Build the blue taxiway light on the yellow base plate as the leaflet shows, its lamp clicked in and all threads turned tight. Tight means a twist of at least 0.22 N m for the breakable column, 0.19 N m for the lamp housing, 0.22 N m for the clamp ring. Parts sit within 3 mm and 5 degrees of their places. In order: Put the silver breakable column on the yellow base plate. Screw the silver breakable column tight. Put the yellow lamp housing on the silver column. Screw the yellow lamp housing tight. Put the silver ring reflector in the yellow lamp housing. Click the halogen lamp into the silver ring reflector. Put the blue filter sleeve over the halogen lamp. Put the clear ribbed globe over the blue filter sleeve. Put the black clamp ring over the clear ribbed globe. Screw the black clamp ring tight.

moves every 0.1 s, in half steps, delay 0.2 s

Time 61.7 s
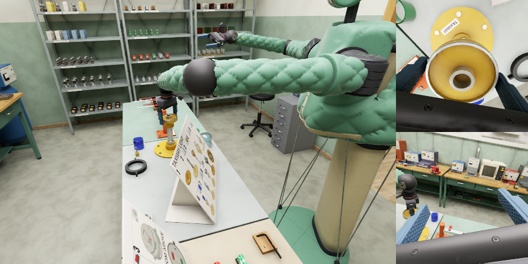C528 R503536626410507456457463582110e670555692 L456628529500600500455500411106e505541415

L501496497500392500500
L501496497500392500500
L501496497501388502500e498498516
L501496497501388502500
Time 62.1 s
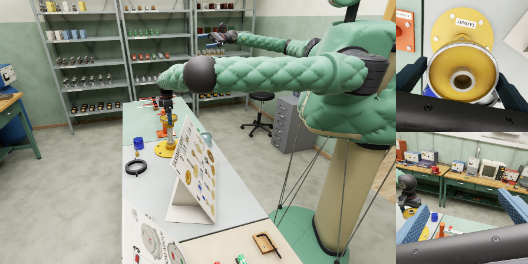C528 R503536626410507456457463582110e670555692 L456628529500600500535500406106e505539416

L503496497500390500500
L503496497500392500500e498494520
L501498497500390500500
L502496499500390500500
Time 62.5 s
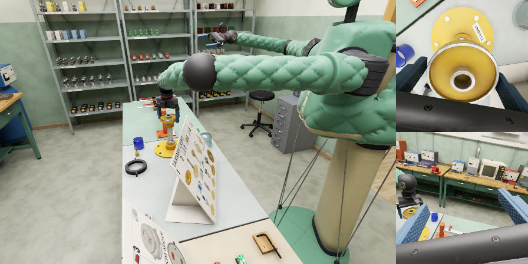C528 R503536626410507456457463582110e670555692 L456628529500600500593500463106e505537416

L504498498500390500500
L501496497501390502500e497498519
L501496497501392502500
L501496497500390500500e498496520
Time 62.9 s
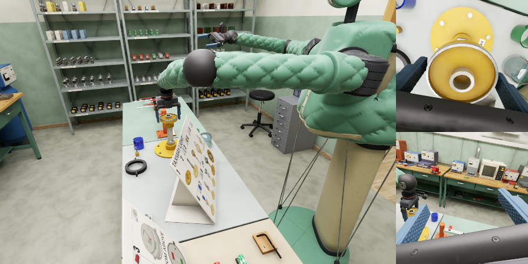C528 R503536626410507456457463582110e670555692 L456628529500600500590500543106e505535417

L504498498500390500500
L502496499500390500500
L502496499500390500500e499492520
L501498497500390500500
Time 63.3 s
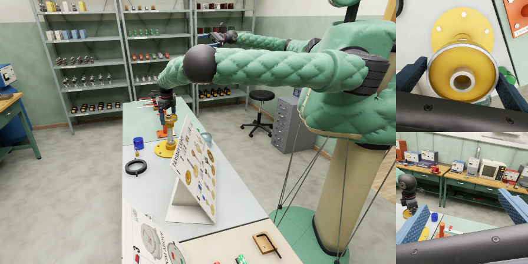C528 R503536626410507456457463582110e670554692 L456628529500600500530500596106e505532418

L503496497500390500500
L503496497500392500500
L500496496500392500500e499488524
L501496497500388500500
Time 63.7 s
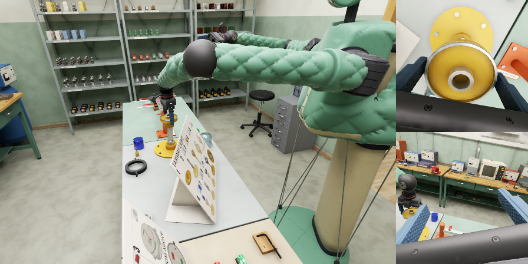C528 R503537626410507456457463582110e670555692 L456628529500600500449500586106e505528419

L502496499500390500500
L504498498500398500487
L501496497500430500500
L501496497500474500500
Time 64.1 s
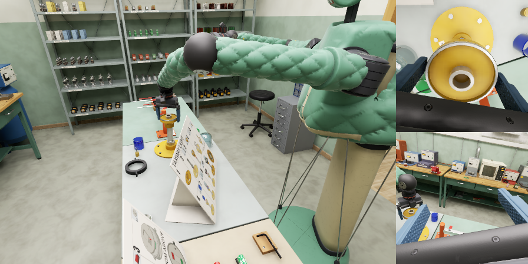C528 R503536626410507456457463582110e670555692 L456628529500600500401500512106e506523422

L501496497500534500500
L501498497500584500500
L501498497500606500495e495526509
L501498497500610500500
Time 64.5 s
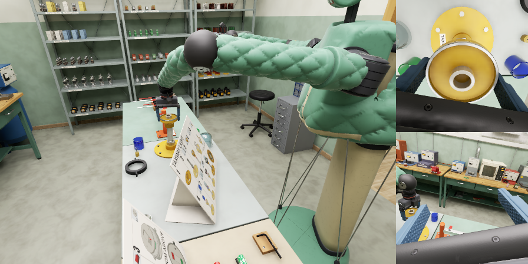C528 R504536626410507456457463582110e670555692 L456628529500600500400500502097e506523422

L501498497500612500500
L501498497500610500500
L501498497500612500500
L501498497500610500500
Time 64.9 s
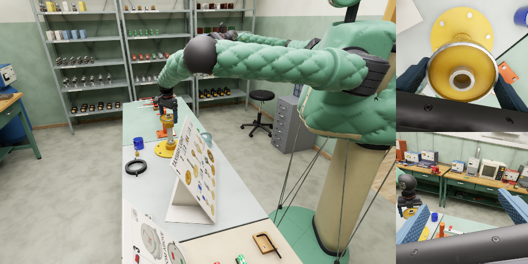C528 R503536626410507456457463582110e670555692 L456628529500600500432500573097e505527420

L501498497500612500500e496524510
L499498498500610500500
L499498498500608500500
L499498498500608500500
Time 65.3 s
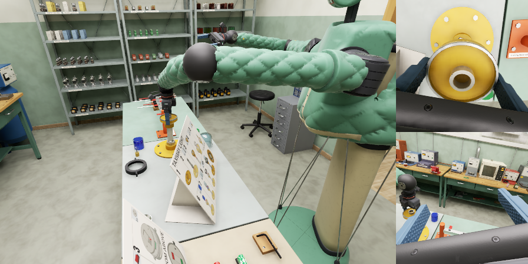C528 R503536626410507456457463582110e670555692 L456628529500600500519500598097e505532418

L499498498500610500500e496520512
L500498500500612500500
L500498500500610500500
L502498499500612500500
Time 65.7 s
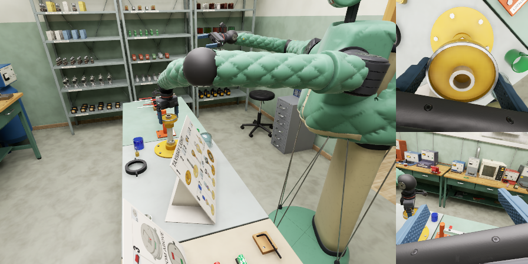C528 R503536626410507456457463582110e670555692 L456628529500600500584500554097e505534417

L502498499500612500500e497516514
Re487534499 L502498499500612500500
L502498499500612500500
L502498499500612500500
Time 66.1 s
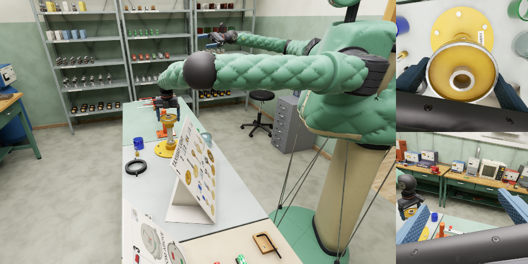C528 R503536626410507456457463582110e670555692 L456628529500600500599500485097e505536416

L502498499500608500500
L502498499500612500500
L502498499500610500500
L502498499500608500500e497516514
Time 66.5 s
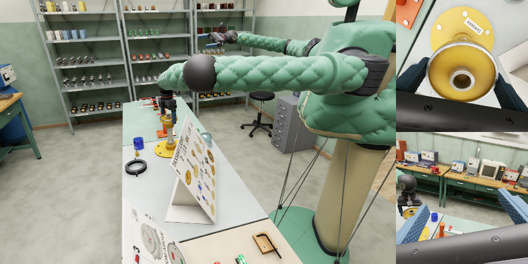C528 R503536626410507456457463582110e670554692 L456628529500600500556500417097e505539416

L502498499500612500500
L502498499500612500500
L503498497500610500500e497512514
L503498497500606500510
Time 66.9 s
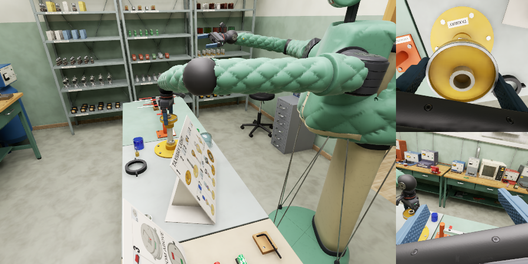C528 R503536626410507456457463582110e670554692 L456628529500600500476500403097e505541415

L501498497500572500508
L501496497500534500500
L503496497500510500500
hold
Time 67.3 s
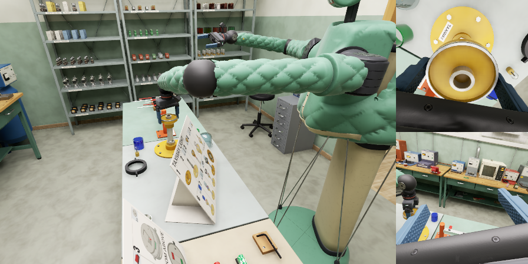C528 R503537626410507456457463582110e670554692 L456628529500600500418500442108e505542415

L502496499500500500500
L502496499
hold
hold
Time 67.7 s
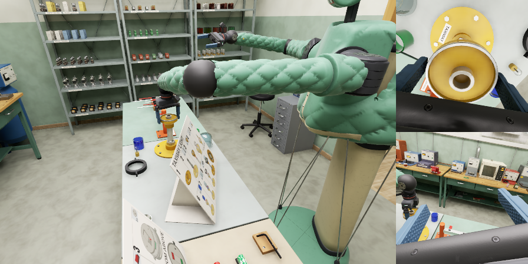C528 R503536626410507456457463582110e670554692 L456628529500600500416500446105e505542415

L501498497500460500500
L501498497500418500500
L503498497500402500500e497500519
L503496497500402500500
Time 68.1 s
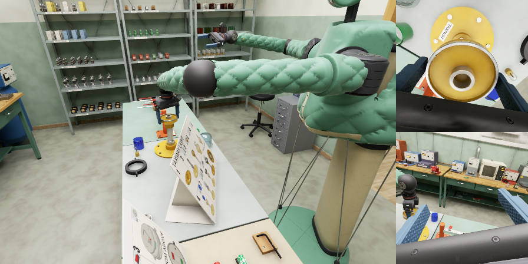C528 R503536626410507456457463582110e670554692 L456628529500600500435500424105e505542415

L501496497500402500500
L501498497500404500500
L501498497500402500500
L501498497500402500500e497500519
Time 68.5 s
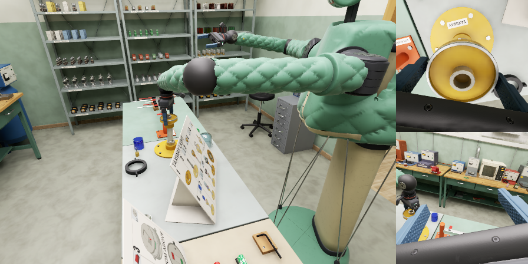C528 R503536626410507456457463582110e670554692 L456628529500600500494500400105e505540415

L503498497500402500500
L504496498501402502500
L504496498501402502500e498500516
L501496497500402500500
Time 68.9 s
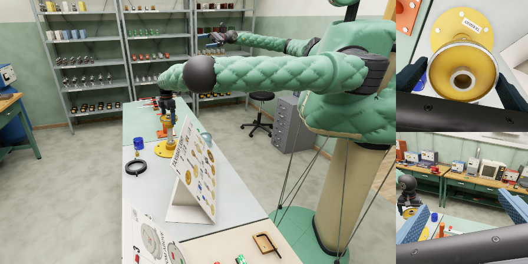C528 R503536626410507456457463582110e671553692 L456628529500600500562500422105e505539416

L501496497500404500500
L501496497500408500487e498496520
L501496497500436500500
hold
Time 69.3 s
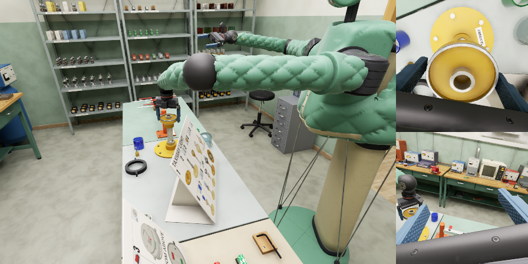C528 R503536626410507456457463582110e670554692 L456628529500600500598500483105e505537416

L504496498501530502500
L501496497500576500500
L501496497500598500500
L501496497503600501495
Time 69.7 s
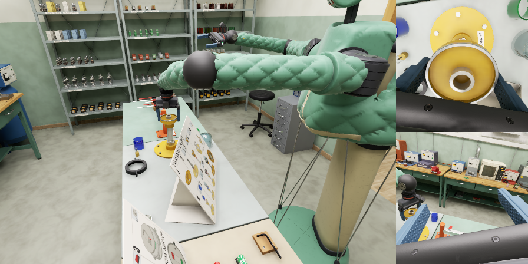C528 R503536626410507456457463582110e670555692 L456628529500600500599500485097e505536417

L501496497502602499500e496518512
L501496497500600500500
L501496497500600500500
L501496497500598500500
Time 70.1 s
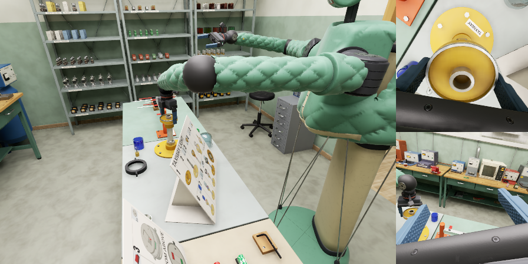C528 R503536626410507456457463582110e670555692 L456628529500600500562500421097e505539416

L501496497500602500500e498514512
L501496497500600500500
L501496497500600500500
L501494497500600500500
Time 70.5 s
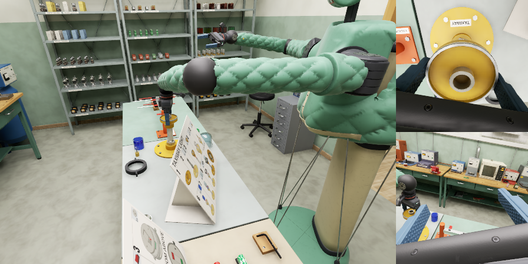C528 R503536626410507456457463582110e670554692 L456629529500600500491500400097e505540415

L501494497500602500500e497512514
Re480540498 L502496499500602500505
L500496500500570500504e498508516
Re480548498 L500498500500534500500
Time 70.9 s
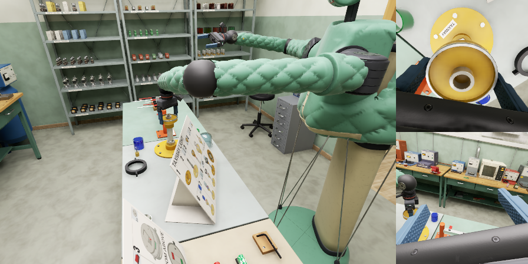C528 R503536626410507456457463582110e670553692 L457628528501600500430500428098e505542415

hold
hold
hold
hold
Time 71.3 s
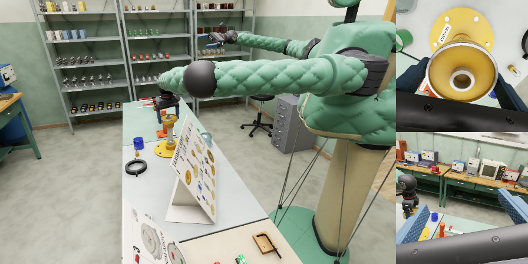C528 R503536626410507456457463582110e670555692 L456628529500600499417500444097e505542415

hold
L502496499502506499513
hold
hold
hold
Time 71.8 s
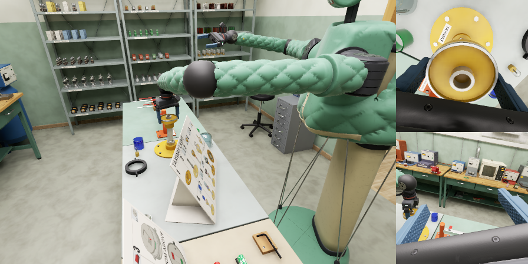C528 R503536626410507456457463582110e670554692 L456628529500600499417500445099e505542415

hold
hold
L503462497500498500500
L501430491500496500500e502468504
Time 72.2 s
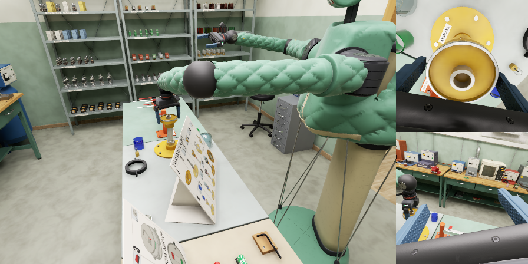C528 R503536626410507456457463582110e670554692 L456628529500600500416500446110e505542415

L499430460501488497500
L500452425501478493500
L496482400503470492500
L492504391503470490468
